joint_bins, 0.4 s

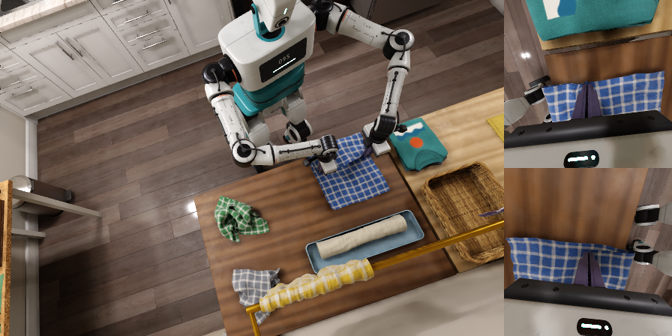R joints 80 17 -93 83 80 -83 -8, 480 -45 816, 1 0 -100, -97 25 -1, 2. L joints 85 29 -100 79 88 -77 -54, 534 162 818, 1 0 -100, 97 -25 1, 2. Torso joints 346. Base. Camera 739 -384 1976, -36 7 -93, 53 84 -14

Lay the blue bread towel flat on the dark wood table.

128 128 128 130 128 128 129 6 128 129 128 131 128 128 129 6 128 128 128 128
